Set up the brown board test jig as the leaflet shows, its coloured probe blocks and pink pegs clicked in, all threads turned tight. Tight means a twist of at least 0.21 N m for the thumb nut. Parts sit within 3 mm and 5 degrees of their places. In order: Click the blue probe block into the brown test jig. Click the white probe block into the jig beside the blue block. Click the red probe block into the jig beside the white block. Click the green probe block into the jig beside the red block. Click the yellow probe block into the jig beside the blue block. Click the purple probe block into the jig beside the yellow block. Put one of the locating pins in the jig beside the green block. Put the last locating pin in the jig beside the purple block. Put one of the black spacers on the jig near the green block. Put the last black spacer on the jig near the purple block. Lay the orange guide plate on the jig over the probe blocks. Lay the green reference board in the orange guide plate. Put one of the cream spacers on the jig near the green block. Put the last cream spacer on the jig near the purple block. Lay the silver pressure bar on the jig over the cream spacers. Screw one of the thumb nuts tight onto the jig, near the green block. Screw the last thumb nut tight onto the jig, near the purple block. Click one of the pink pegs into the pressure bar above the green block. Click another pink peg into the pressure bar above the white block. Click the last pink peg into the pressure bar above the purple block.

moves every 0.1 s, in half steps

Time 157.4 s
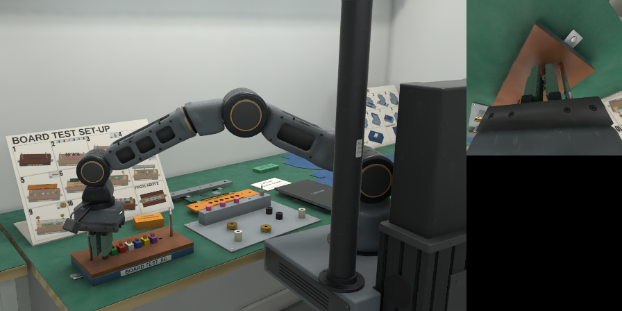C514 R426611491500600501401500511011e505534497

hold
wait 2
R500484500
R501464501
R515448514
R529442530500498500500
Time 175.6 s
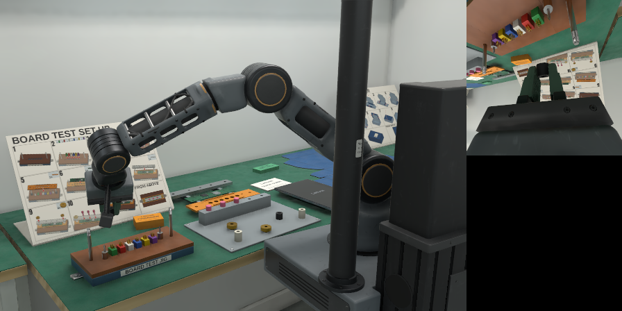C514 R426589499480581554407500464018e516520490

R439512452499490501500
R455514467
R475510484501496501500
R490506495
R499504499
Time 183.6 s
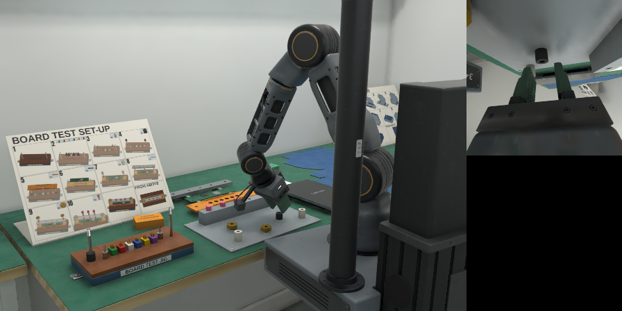C514 R534613568544582536438500578034e546500524

R500510500
R500522500501502499500
R500524500
R499520499500500500500
R500514500
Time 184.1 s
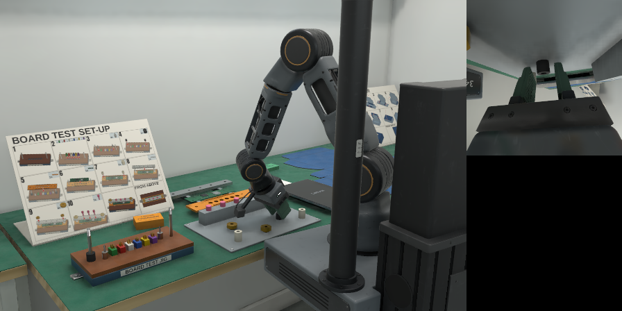C514 R534618568545582536438500579034e543502527

R499508501
hold
hold
R500500500500500500475
hold
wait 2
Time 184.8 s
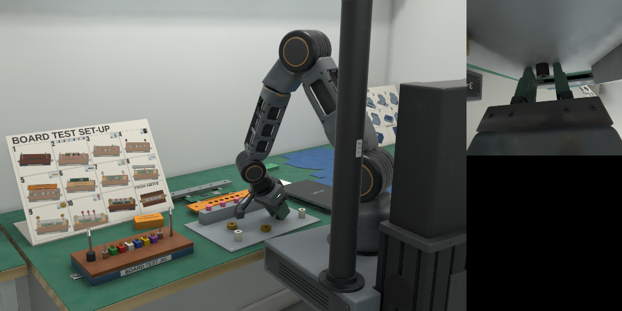C514 R533619568545582536438499579026e542503527

hold
hold
hold
hold
R501490499
R499474499
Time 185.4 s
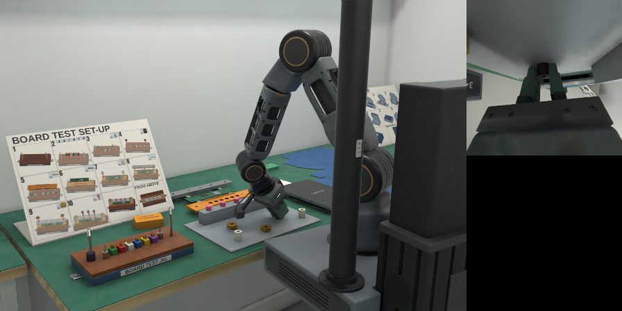C514 R533618568545582536438499579019e542503527

R493448495
R482428489500502500500
R459426475500504500500
R436434463500506500500
R422450454499508499500
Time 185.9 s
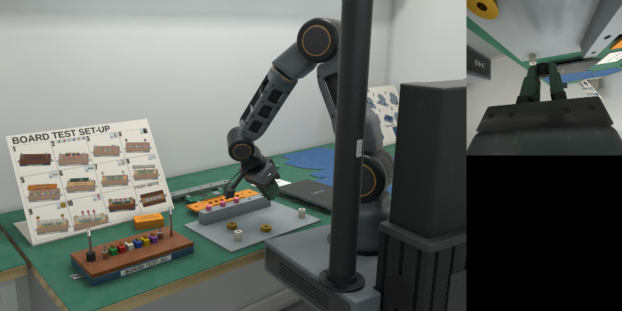C514 R525601562546582535440499580019e550497517

R417462451499510499500
R412472449500510500500
R410478449500510500500
R410480446500510500500
R410484446499510501500
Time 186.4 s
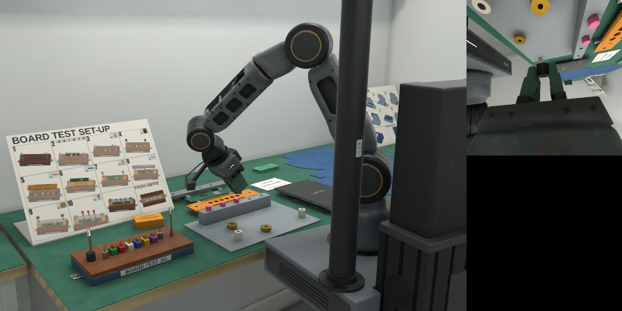C514 R501593548549581531447499585019e541500513

R410488446499510501500
R410490446500510500500
R407492446500510500500
R410494446500510500500
R412500449500510500500
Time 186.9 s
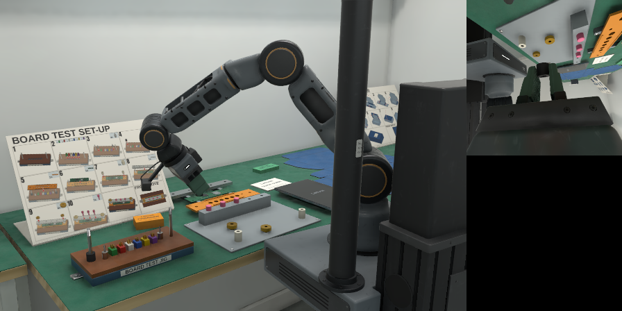C514 R477589533551582526456499590019e525510510

R418504452500508500500
R434512462500506500500
R458516473500504500500
R477514486
R492510497500502503500
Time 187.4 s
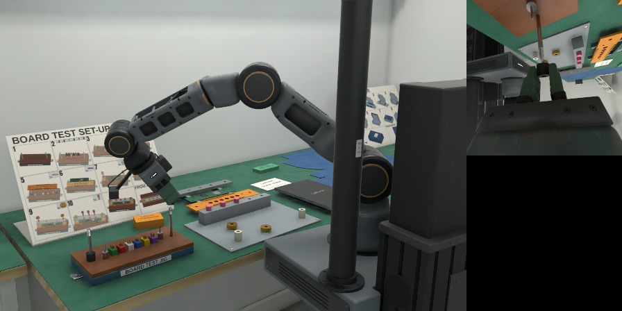C514 R461592524553581523460500592019e514521507

hold
R500502500500500500500
hold
hold
hold
hold
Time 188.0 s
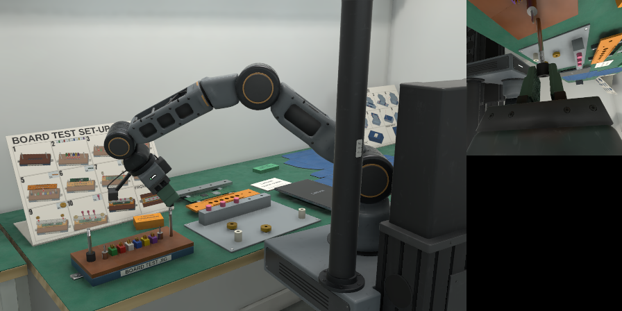C514 R461592524553582523460500592019e513521507

R501504501
R501506501
R500508500
R500508500
R500508500
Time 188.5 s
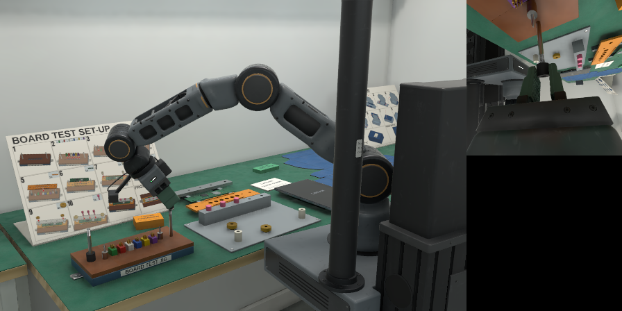C514 R461594524553582523460499592019e513521507

R500506500
R500504500
hold
hold
R501510501
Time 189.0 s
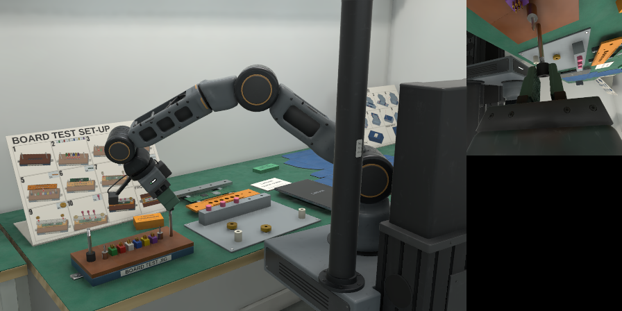C514 R461595524553582523460499592019e513522507

R501524501
R500534500
R500540500
R500554500
R499546501
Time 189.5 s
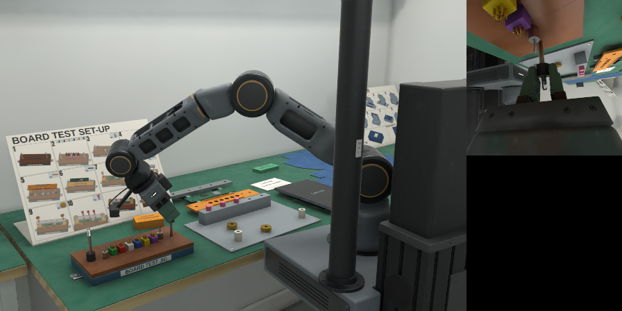C514 R461605524553582523460500592019e510526508

R500540500
R500540500
R500528500
R500512500
R500504500
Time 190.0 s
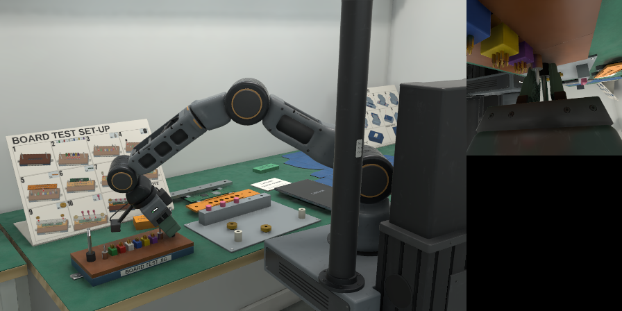C514 R461613524553582523460500592019e508529508

hold
R500500500
hold
hold
R500500500500500500510
R500500500500500500509
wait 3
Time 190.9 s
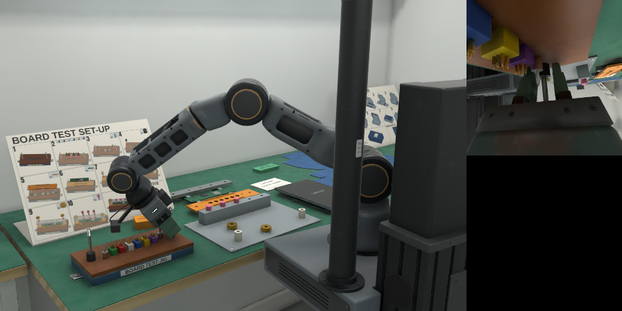C514 R461613524553582523460500592028e507530508

hold
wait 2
R500484500
R500466500
R500452500
R500444500
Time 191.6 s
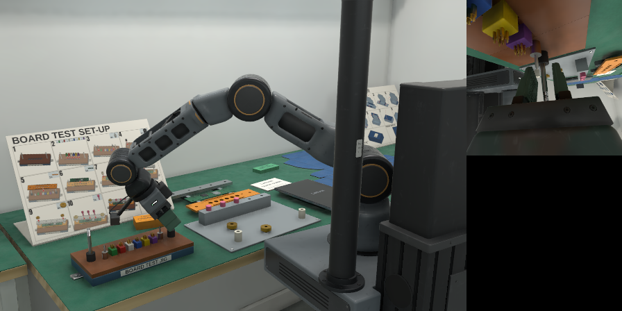C514 R461607524553582523460500592028e509527508

R500434500
R501430504
R501434523498498504500
R502444544497496508500
R508466573495494512500
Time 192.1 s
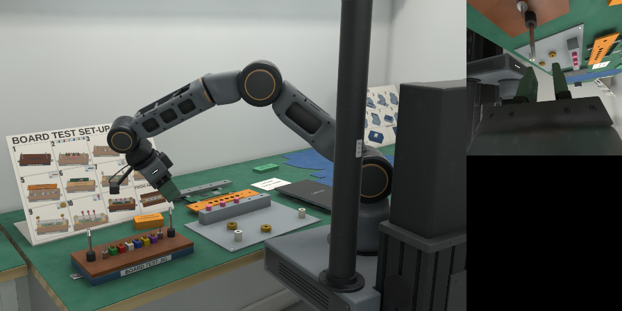C514 R461589529549584523459499591028e516519509

R514486594493492517500
R521500602490492519500
R525506601490490519540
R529512600490490519500
R534518596490490519500
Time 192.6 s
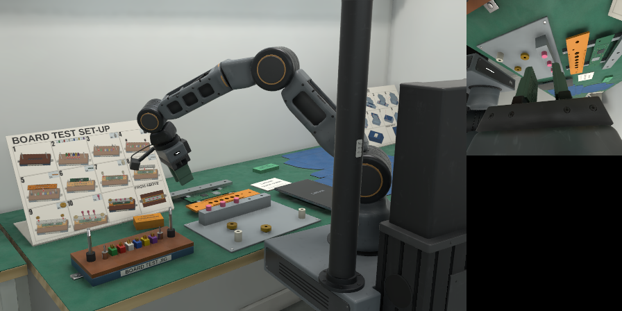C514 R467589556533593518452500588028e525512521

R538522594489490521500
R541524592489490521500
R543526590490490519500
R546530588489492518500
R549536582487492519500
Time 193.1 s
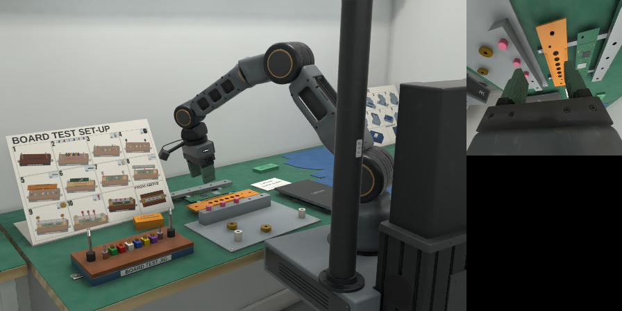C514 R479596581514599510444500583066e534510532

R552542577489490518500
R551550567489492515500
R546560552492494512500
R533558532495496507500
R518548514498498504500
